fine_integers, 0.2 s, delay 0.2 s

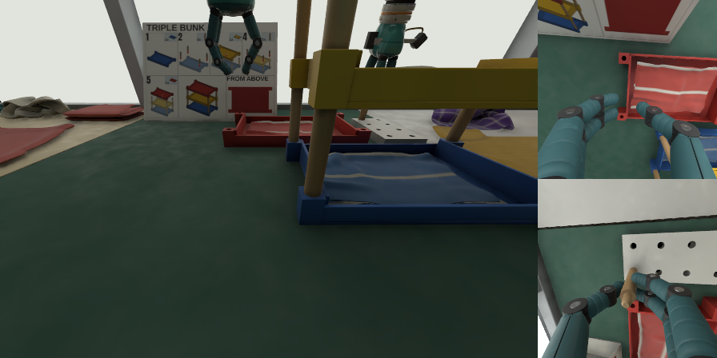R 720 -268 84, 18 -1 -98, -98 -2 -18, 6, tips 0 -11 143, 12 13 146, -12 11 145. L 656 73 149, 0 0 -100, 0 -100 0, 24, tips 0 21 146, 12 -20 147, -12 -20 147. Base. Head 0 32. Camera 187 0 147, 85 0 -53, 0 -100 0
71993,-26757,8440,-21494,21116,-1985,623,0,-1089,14344,1152,1344,14563,-1151,1143,14542,65608,7324,14873,-31383,-17,53,2405,0,2112,14555,1152,-1994,14664,-1152,-2012,14671,0,0,0,11,5576

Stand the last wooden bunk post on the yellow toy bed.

71599,-26858,12144,-21672,20922,-1971,0,0,900,13255,1152,-656,13657,-1152,-626,13761,65635,7302,14862,-31383,-17,56,2414,0,2121,14551,1152,-2006,14659,-1151,-2023,14666,1,7,0,8,5575
